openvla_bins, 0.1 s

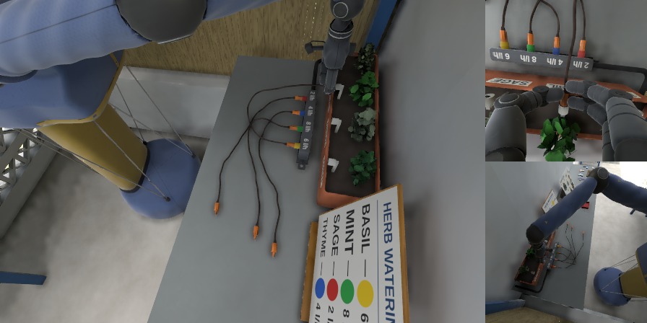R 275 -249 823, 11 48 87, 18 -87 46, 3, tips 0 -15 160, 15 8 160, -15 13 162. Base. Camera 785, -10 -47 -88

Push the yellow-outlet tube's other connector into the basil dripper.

128 128 128 128 128 128 15 128 121 131 128 134 130 128 135 130 128 128 128
